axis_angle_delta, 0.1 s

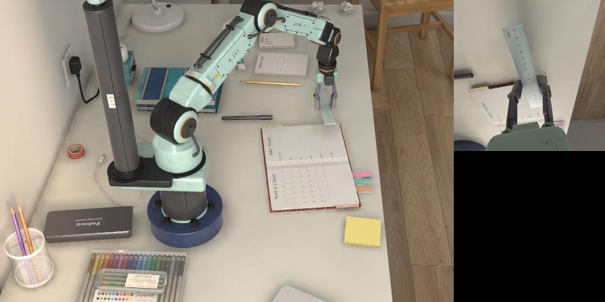R 376 -316 60, 1 0 -100, 19 -98 0, 29. Camera -1099 -250 1161, 75 10 -65, 9 -99 -5

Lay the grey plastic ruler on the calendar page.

position: -4.9 0.8 0.3; rotation: 0.02 0.03 -1.00 19.5; gripper: 0.0
